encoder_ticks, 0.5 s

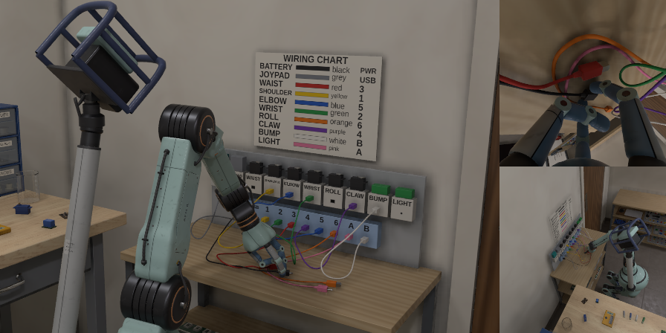R joints -10 -1 122 -48 46 109, 423 -57 10, 22 -47 -85, 37 -77 52, 31, tips 0 28 102, 18 11 146, -19 10 147. Torso joints 48. Base. Camera -942 -800 652, 83 51 -22, 53 -85 1
1933,2041,3440,1504,2576,3283,31,0,28,102,18,11,146,-19,10,147,48,0,0,2048

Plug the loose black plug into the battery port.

1933,2041,3439,1504,2576,3283,7,0,28,103,-2,-1,137,0,-1,137,48,0,0,2048
